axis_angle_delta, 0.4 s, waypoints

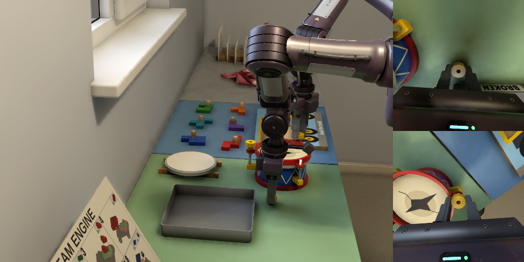R 383 -159 115, 0 -1 -100, -40 -92 1, 27. L 391 94 25, 0 1 -100, -19 98 1, 27. Base. Camera 56 1448 745, 35 -86 -36, -92 -38 1

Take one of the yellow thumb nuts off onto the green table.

right position: 0.0 0.0 0.0; rotation: 0.99 0.08 0.09 0.2; gripper: 0.0
left position: 0.0 0.0 0.0; rotation: -0.67 0.63 0.39 0.1; gripper: 4.6
